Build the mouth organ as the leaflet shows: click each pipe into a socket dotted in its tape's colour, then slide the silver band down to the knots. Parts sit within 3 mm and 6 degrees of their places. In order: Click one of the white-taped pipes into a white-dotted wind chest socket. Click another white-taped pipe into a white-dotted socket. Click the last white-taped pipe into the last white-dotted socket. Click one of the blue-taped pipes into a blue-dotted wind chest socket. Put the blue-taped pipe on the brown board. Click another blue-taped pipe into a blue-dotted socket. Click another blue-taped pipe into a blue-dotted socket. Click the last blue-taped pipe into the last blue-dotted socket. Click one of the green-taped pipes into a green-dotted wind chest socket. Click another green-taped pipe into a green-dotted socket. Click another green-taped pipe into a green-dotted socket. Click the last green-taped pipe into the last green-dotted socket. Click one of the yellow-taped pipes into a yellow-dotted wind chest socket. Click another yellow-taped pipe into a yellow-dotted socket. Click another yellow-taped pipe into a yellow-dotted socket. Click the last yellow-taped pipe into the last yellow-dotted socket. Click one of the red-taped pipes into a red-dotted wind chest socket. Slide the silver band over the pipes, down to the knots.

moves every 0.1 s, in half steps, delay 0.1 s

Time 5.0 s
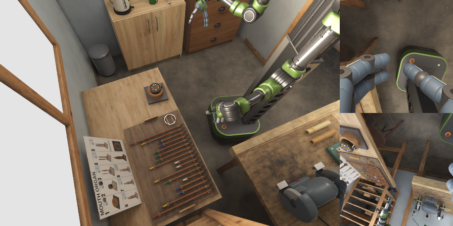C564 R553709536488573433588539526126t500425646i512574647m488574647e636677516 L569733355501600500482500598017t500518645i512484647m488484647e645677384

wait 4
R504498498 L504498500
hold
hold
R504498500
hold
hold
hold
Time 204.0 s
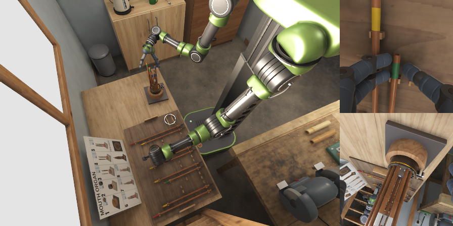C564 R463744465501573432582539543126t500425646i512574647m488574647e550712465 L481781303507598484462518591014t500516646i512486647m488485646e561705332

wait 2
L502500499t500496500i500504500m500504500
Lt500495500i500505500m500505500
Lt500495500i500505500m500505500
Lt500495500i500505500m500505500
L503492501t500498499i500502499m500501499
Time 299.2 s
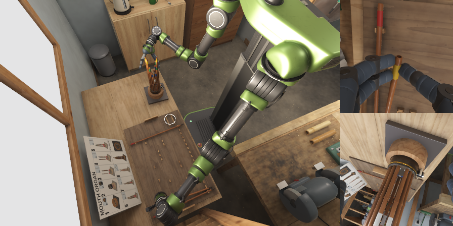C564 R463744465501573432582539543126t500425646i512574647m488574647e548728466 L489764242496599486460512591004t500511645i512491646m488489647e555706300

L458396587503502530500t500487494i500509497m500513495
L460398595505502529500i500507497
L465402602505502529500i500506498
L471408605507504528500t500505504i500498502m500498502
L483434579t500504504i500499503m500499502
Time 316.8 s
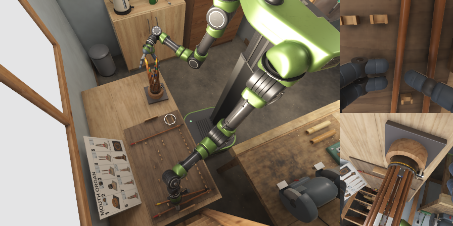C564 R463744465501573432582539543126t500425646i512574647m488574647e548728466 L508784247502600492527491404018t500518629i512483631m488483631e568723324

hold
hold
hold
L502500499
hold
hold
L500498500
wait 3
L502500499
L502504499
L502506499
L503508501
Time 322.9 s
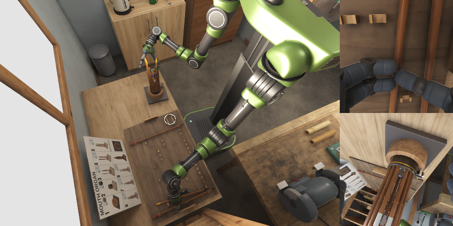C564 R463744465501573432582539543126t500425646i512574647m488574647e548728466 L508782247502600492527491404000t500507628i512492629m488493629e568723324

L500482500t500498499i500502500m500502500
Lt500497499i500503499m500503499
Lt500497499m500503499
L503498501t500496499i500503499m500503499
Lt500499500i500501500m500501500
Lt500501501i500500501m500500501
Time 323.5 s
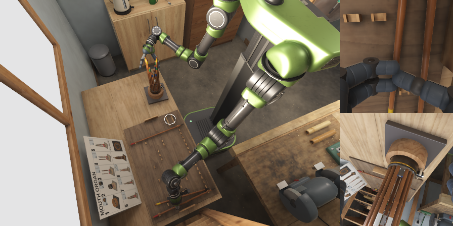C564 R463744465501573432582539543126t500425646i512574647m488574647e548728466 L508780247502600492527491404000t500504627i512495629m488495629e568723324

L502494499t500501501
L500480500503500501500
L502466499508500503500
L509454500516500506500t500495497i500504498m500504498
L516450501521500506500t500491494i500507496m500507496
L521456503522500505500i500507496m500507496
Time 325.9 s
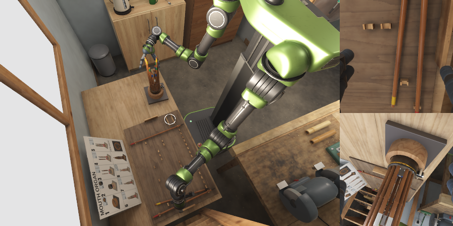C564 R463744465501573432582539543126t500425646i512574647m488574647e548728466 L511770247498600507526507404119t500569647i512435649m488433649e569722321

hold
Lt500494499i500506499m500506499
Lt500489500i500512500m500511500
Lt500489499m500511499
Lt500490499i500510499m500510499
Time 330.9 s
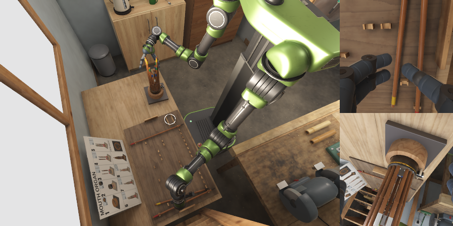C564 R463744465501573432582539543126t500425646i512574647m488574647e548728466 L511770247498600507526507404013t500516645i512486647m488486646e569722321

L503512501
L500514500
L500514500
L500514500
L503512501
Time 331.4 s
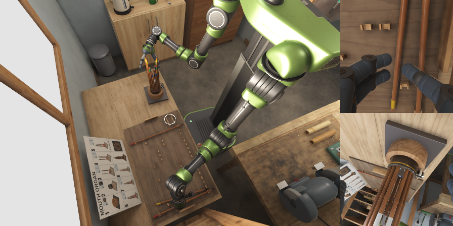C564 R463744465501573432582539543126t500425646i512574647m488574647e548728466 L511773247498600507526507404013t500516645i512486647m488486646e569722321

L503512501
L503512501
L503512501
L503514501
L502514499
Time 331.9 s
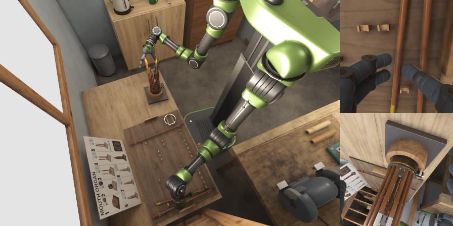C564 R463744465501573432582539543126t500425646i512574647m488574647e548728466 L511775247498600507526507404013t500516645i512486647m488486646e569722321

L502514499
L500510500
hold
L501502502
hold
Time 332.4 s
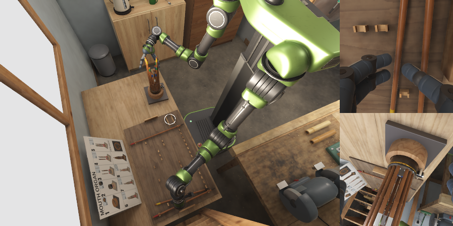C564 R463744465501573432582539543126t500425646i512574647m488574647e548728466 L511778247498600507526507404013t500516645i512486647m488486646e569722321

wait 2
L502506499
L504514498
L504520498499500498500
L504520498
L502514499
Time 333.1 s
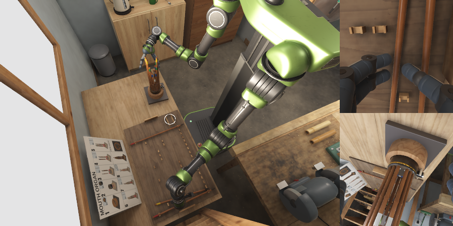C564 R463744465501573432582539543126t500425646i512574647m488574647e548728466 L511780247499600507526507404013t500516645i512486647m488486646e569722321

hold
L501502502
hold
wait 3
L502502499
L502504499
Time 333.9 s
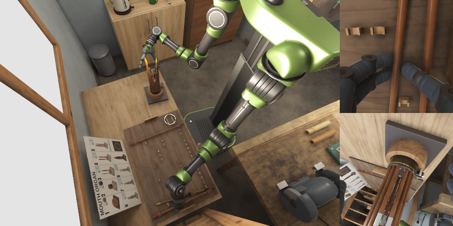C564 R463744465501573432582539543126t500425646i512574647m488574647e548728466 L511782247499600506526506404013t500516645i512486647m488486646e569722321

L502506499
L501506502
L501508502
L501498502
Lt500501501
Lt500502501
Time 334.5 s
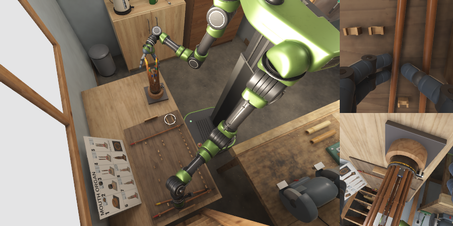C564 R463744465501573432582539543126t500425646i512574647m488574647e548728466 L511782247499600506526506404013t500515645i512486647m488486646e569722321

hold
hold
hold
Lt500495500i500505500m500504500
hold
Lt500494500i500505500m500504500
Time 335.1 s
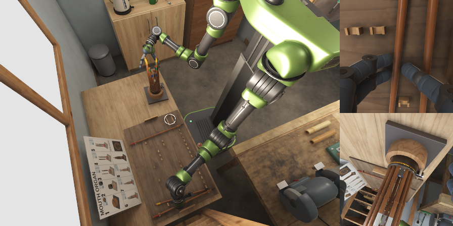C564 R463744465501573432582539543126t500425646i512574647m488574647e548728466 L511782247499600506526506404008t500513646i512489647m488488646e569722321

Lt500495500i500505500m500504500
L503502501t500499500i500501500m500504500
L503504501m500505500
L501508502t500496499i500503499m500501500
Lt500493497i500506497m500503498
L503508501i500506498
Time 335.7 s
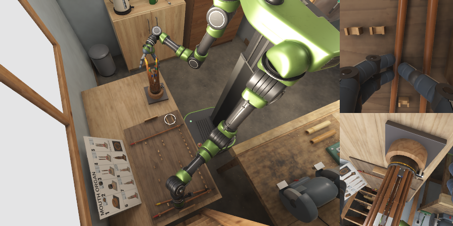C564 R463744466501573432582539543126t500425646i512574647m488574647e548728466 L511782247499600506526506404002t500510645i512491647m488491646e569722321

L503508501
L503508501
Lm500504499
L501510502
hold
hold
hold
L503508501
hold
hold
L503510501
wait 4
L503500501t500497499i500503499m500503499
Lt500499500i500501500m500501500
L501490502t500501500i500499500m500499500
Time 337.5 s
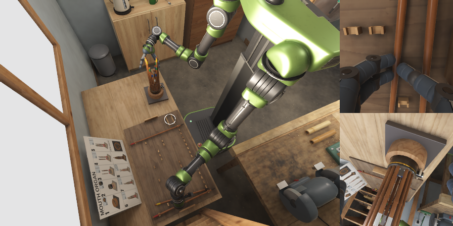C564 R463745466501573432582539543126t500425646i512574647m488574647e548728466 L511782247499600506526506404002t500509645i512490647m488490646e569722321

L501480502498500501500t500503500i500497500m500497500
L490472498496500500500t500504500i500496500m500496500
L475470494495500498500t500505500i500495500m500496500
L448476490493500499500m500497500
L425486483492498497500m500498500
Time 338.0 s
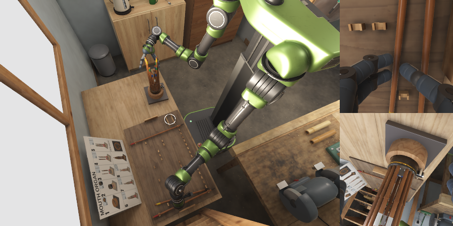C564 R463744465501573432582539543126t500425646i512574647m488574647e548728466 L508778247499600504526504404011t500514645i512486647m488486646e566721320

L413496480490500498500t500501500
L413502478490500498500t500501500
L432504484493500499500
L453504490495500498500
L475502494496500500500
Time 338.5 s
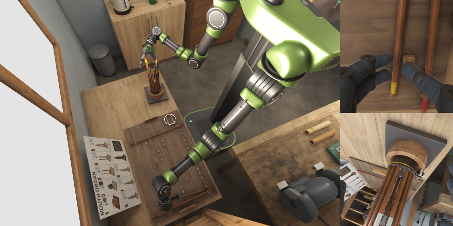C564 R463744465501573432582539543126t500425646i512574647m488574647e548728466 L492778243501600499527499404014t500516645i512484647m488485647e554713314

hold
hold
L501500502
hold
hold
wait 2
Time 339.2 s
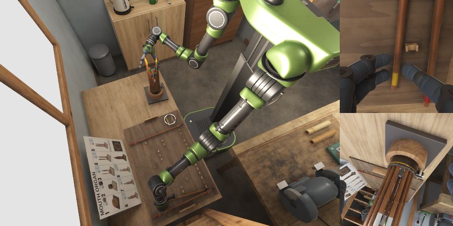C564 R463744465501573432582539543126t500425646i512574647m488574647e548728466 L490778242501600497527497404015t500516645i512484647m488485647e553712314

hold
R503498501e496506502 Le497506499
Re495514503 L502498499e499514498
Re493522503 Le499524498
Re491528504 L503496501e500530500
R500496500e489534505 Le500536500
Re487538506 Le500540500
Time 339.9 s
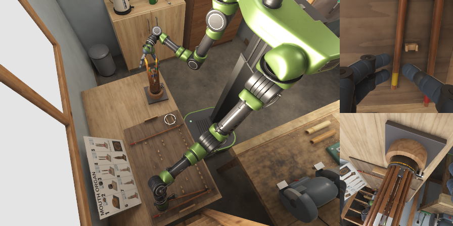C564 R463744465501573432582539543126t500425646i512574647m488574647e547732466 L490778242501600497527497404015t500516645i512484647m488485647e553717314

Re486542509 Le497544499
Re485546510 Le496548497
R503498501e483548511 Le496550497
Re483550511 Le496550495
Re481548511 Le493550495
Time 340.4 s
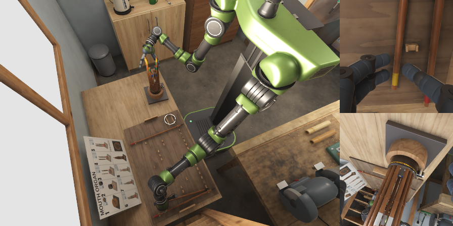C564 R463744465501573432582539543126t500425646i512574647m488574647e545742468 L490778242501600497527497404015t500516645i512484647m488485647e553727314

Re479548512 Le493548495
Re479548512 Le493548495
Re479548512 Le492546493
Re477546513 Le490546494
Re476546514 Le489544492
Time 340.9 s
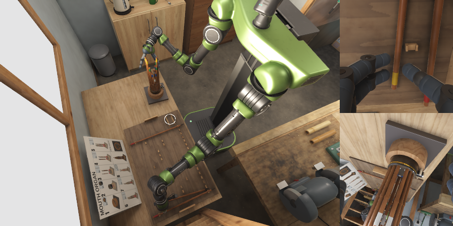C564 R463744465501573432582539543126t500425646i512574647m488574647e542749470 L490778242501600497527497404015t500516645i512484647m488485647e552735314

R502500499e477544513 L502500499e489542492
Re479538512 Le489536492
R502500499e483530511 Le492528493
Re486522509 Le493522495
R503500501 L503500501
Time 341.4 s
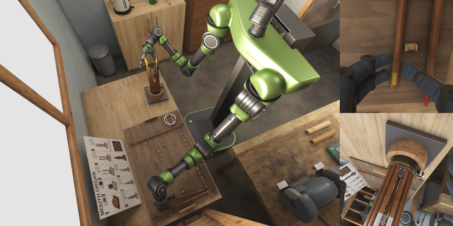C564 R463744465501573432582539543126t500425646i512574647m488574647e537758473 L490778242501600497527497404015t500516645i512484647m488485647e551744313

hold
hold
hold
L500506500
L500512500
L500516500
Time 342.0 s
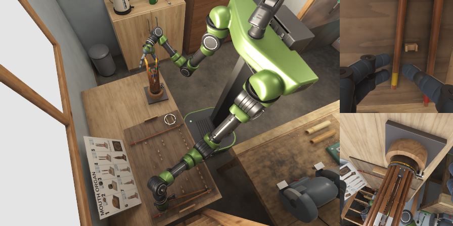C564 R463744465501573432582539543126t500425646i512574647m488574647e537759473 L490779242501600497527497404015t500516645i512484647m488485647e551746312

L502516499
hold
L503506501
hold
hold
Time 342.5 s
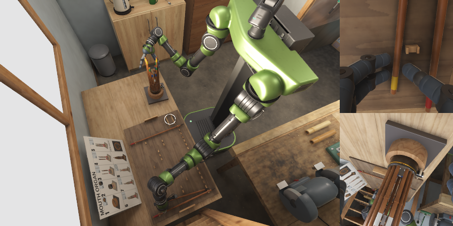C564 R463744465501573432582539543126t500425646i512574647m488574647e537759473 L490781242501600497527497404015t500516645i512484647m488485647e551746313

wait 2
L502500499
L502502499
L502506499
L500506500
L501508502
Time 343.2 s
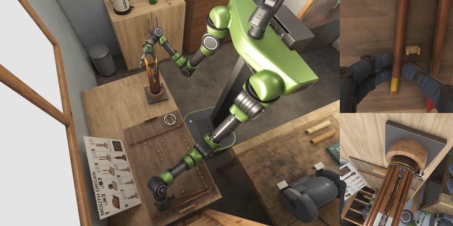C564 R463744465501573432582539543126t500425646i512574647m488574647e537759473 L490782242501600497527497404015t500516645i512484647m488485647e551746313

L503498501
L502498499
L502498499
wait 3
Lt500497500i500504500m500503500
Lt500495500i500506500m500505500
hold
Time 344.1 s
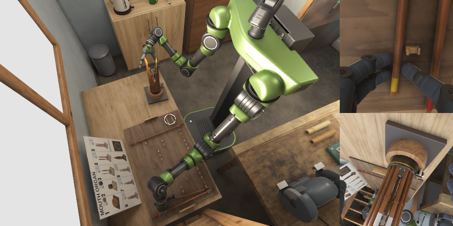C564 R463744465501573432582539543126t500425646i512574647m488574647e537759473 L490782242501600497527497404012t500515645i512486647m488486647e551746313

Lt500495500i500506500m500505500
Lt500495500i500506500m500505500
Lt500501500i500501499m500505500
L503502501t500498499i500503498m500501499
Lt500494497i500505497m500503498
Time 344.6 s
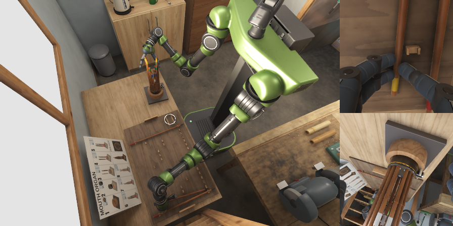C564 R463744465501573432582539543126t500425646i512574647m488574647e537759473 L490782242501600497527497404003t500512646i512491647m488492647e551746313

L502504499
Li500504499
hold
hold
hold
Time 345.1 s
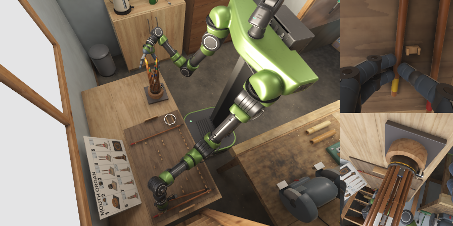C564 R463744465501573432582539543126t500425646i512574647m488574647e537759473 L490782242501600497527497404002t500510645i512491647m488491646e551746313

L501504502
hold
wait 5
L502504499
L495504498
L487504495
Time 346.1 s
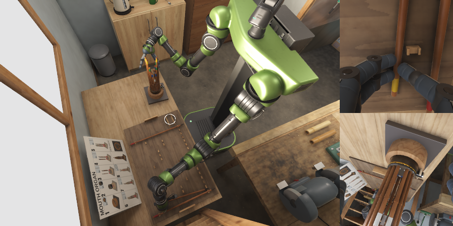C564 R463744465501573432582539543126t500425646i512574647m488574647e537759473 L490782242501600497527497404002t500510645i512492647m488491646e551746313

L477504493
L471504492
L466504490500498500500
L464504486500496500500
L464504484500494500500
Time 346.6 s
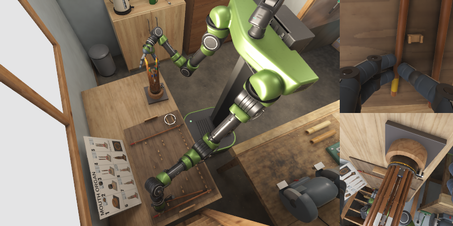C564 R463744466501573432582539543126t500425646i512574647m488574647e537759473 L486782241501600497527497404002t500510645i512492647m488491646e548743311

L463504483500494500500
L463504483500494500500
L463502483
L464502482500494500500m500505498
L465504484
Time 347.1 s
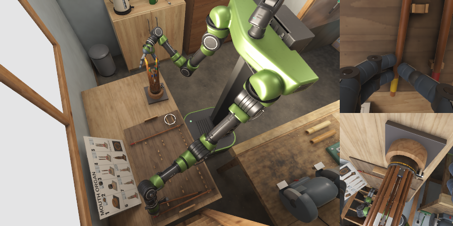C564 R463744466501573432582539543126t500425646i512574647m488574647e537759473 L478782237502600497531497405002t500510645i512492647m488491646e540734306

L471504485499494503500
L475502490
L486502494
hold
hold
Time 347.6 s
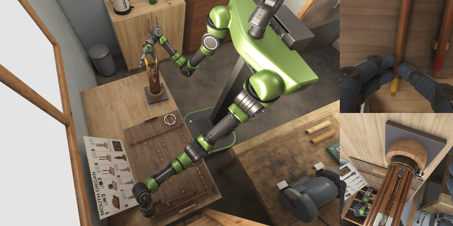C564 R463744465501573432582539543126t500425646i512574647m488574647e537759473 L472782235501600497534497406002t500510645i512492647m488491646e536728304

L499504498500500500500
hold
hold
hold
L502500499t500497499i500502499m500502499
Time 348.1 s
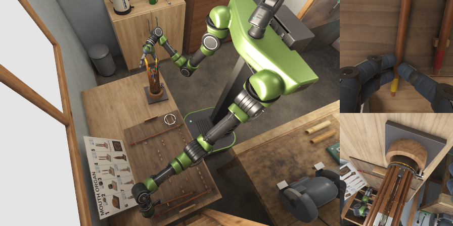C564 R463744466501573432582539543126t500425646i512574647m488574647e537759473 L472782235502600497534497406002t500510645i512491647m488491646e535727304

L502498499t500499500i500501500m500501500
L502492499t500501500i500499500m500499500
L500486500t500503500i500497500m500497500
L492484497t500504500i500496500m500496500
L482484495t500504500i500494500m500496500
L471488492501502502500m500497500
L465492488t500502500m500498500
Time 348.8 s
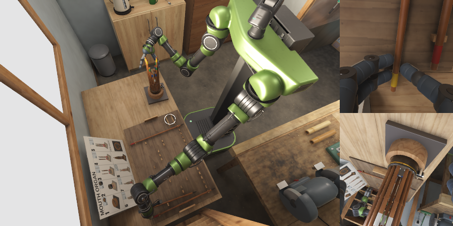C564 R463744465501573432582539543126t500425646i512574647m488574647e537759473 L470780234502600497534497406011t500515645i512487647m488487646e533724303

L467496487
L472500489501502502500m500499500
L484500494
hold
hold
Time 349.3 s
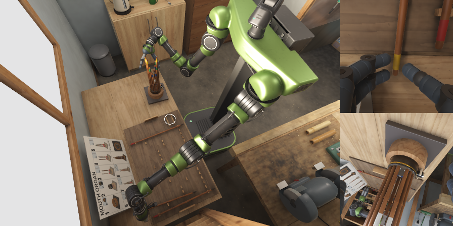C564 R463744465501573432582539543126t500425646i512574647m488574647e537759473 L464780232501600498532498405014t500516645i512485647m488485646e528715300

hold
L503500501
hold
hold
hold
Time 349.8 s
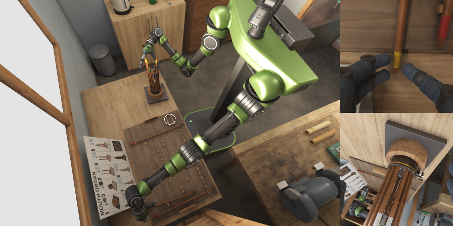C564 R463744465501573432582539543126t500425646i512574647m488574647e537759473 L464780232501600498532498405014t500516645i512485647m488485646e528714300

L504502503
L504506503502502499500
L504510503
L504512503
L504512503
L503508501
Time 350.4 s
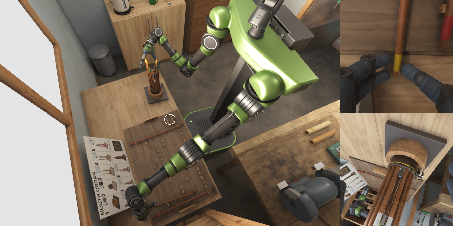C564 R463744465501573432582539543126t500425646i512574647m488574647e537759473 L464782232501600499531499405014t500516645i512485647m488485646e527712299

hold
hold
L505500502
hold
hold
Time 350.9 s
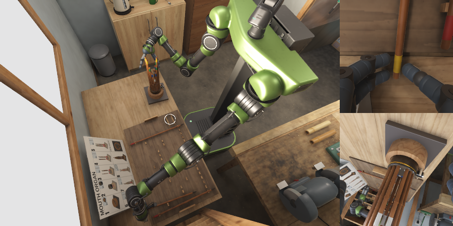C564 R463744465501573432582539543126t500425646i512574647m488574647e537759473 L464783232501600499531499405014t500516645i512485647m488485646e527712299

hold
hold
L501498502t500496500i500505500m500504500
L501500502
Lt500496500i500505500m500504500
Lt500495500i500505500m500505500
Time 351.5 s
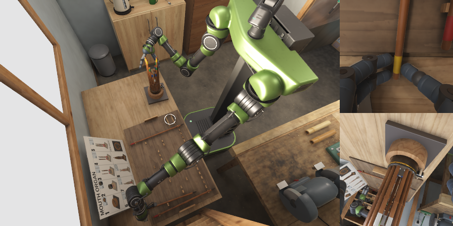C564 R463744465501573432582539543126t500425646i512574647m488574647e537759473 L464783232501600499531499405008t500513645i512488647m488488646e527711299

L503498501t500501500i500501500
Lt500497499i500503499m500502499
L503492501t500491496i500507497m500506497
L504484503t500485493i500511495m500508496
L504472503t500485493i500512495m500510496
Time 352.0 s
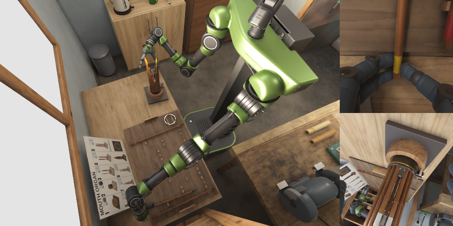C564 R463744465501573432582539543126t500425646i512574647m488574647e537759473 L463783232501600499531499405005t500511645i512490647m488490646e527711299

L504462503i500513495
L504458503m500511495
L504460503
L505472502
hold
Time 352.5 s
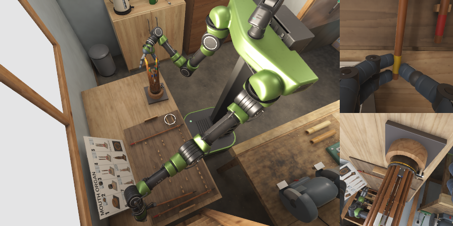C564 R463744465501573432582539543126t500425646i512574647m488574647e537759473 L463776232501600499531498405004t500511645i512490647m488490646e528714300

hold
hold
hold
L501496502
R503500501e503494496 L501490502e497486499
Re506486495 L503482501e497478499
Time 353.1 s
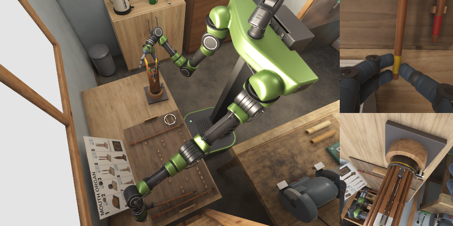C564 R463744465501573432582539543126t500425646i512574647m488574647e537759473 L464775232501600499531499405004t500511645i512490647m488490646e528714300

Re512478492 L503472501e497470499
Re515472490 L503464501e497460499
Re516466488 L503456501e497452499
Re518460487 L503452501e497448499
Re520456486 L504448503e497446499
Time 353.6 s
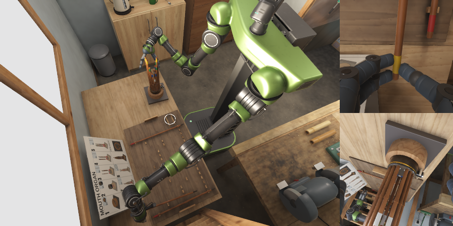C564 R463744465501573432582539543126t500425646i512574647m488574647e539755472 L464769232501600499531499405004t500511645i512490647m488490646e528709300

Re520454486 L504446503e497442499
Re518454487 L504448503e497442499
Re516456488 L503450501e497444499
Re514462491 L503456501e497452499
Re510468493 L503464501e497460499
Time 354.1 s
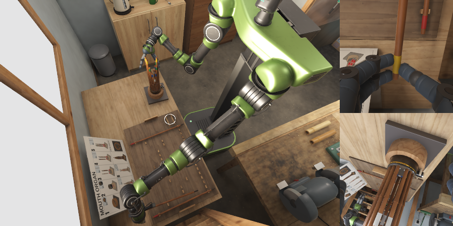C564 R463745465501573432582539543126t500425646i512574647m488574647e544745469 L464758232501600499531499405004t500511645i512490647m488490646e528697300

R502498499 L503472501t500487495i500513494e497468499
Le497476499
hold
hold
hold
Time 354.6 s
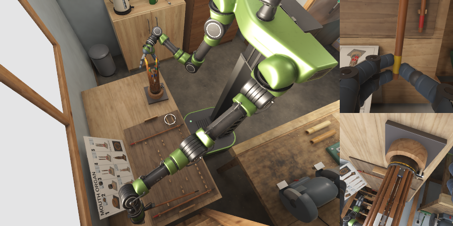C564 R463745465501573432582539543126t500425646i512574647m488574647e545742468 L464755232501600499531499405004t500511645i512490647m488490646e528693300

L504484503502502504500
L504472505503506507500
L505450515507512514500
L507432528510516522500
L508420547513520527500
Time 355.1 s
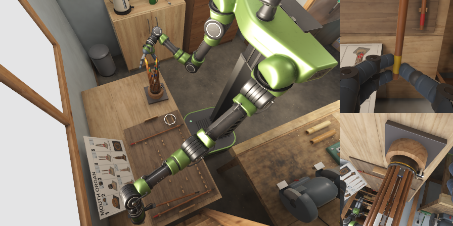C564 R463745465501573432582539543126t500425646i512574647m488574647e545742468 L464749234494600502527504404004t500511645i512490647m488490646e532700301

L509414565515524531500
R501498502 L510412580517526530500
L511412590518526532500
L513414600518526532500
L514416607518526532500
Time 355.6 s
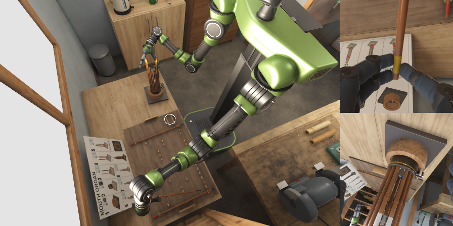C564 R463744465501573432582539543126t500425646i512574647m488574647e545742468 L465731249475596515508517402004t500511645i512490647m488490646e540713305

L514418611518526532500
L513420614517526530500
L515424617517526530500
L516426619518526529500
L517428621518524529500
